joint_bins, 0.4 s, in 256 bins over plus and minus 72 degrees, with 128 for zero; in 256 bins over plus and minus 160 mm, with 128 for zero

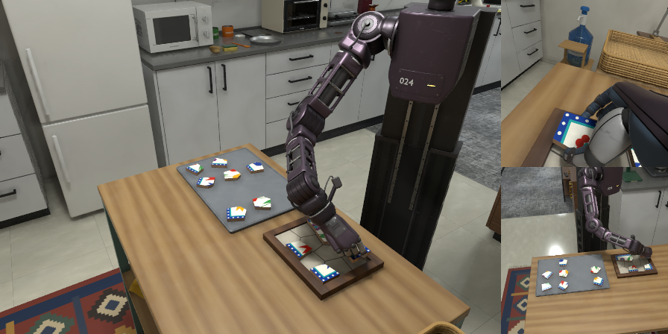R joints 38 20 -49 66 85 -65 -31, 467 16 49, -43 26 -87, 52 85 0, 27, tips 12 11 104, 13 63 105, 5 38 53, -9 36 47, -18 35 43. Torso joints 776. Base. Camera 1174 198 683, -71 -49 -50, -56 83 -2

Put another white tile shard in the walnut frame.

126 127 128 126 127 131 125 37 128 128 128 128 128 128 128 128 128 128 128 128 128 128 128 128 128 128 128
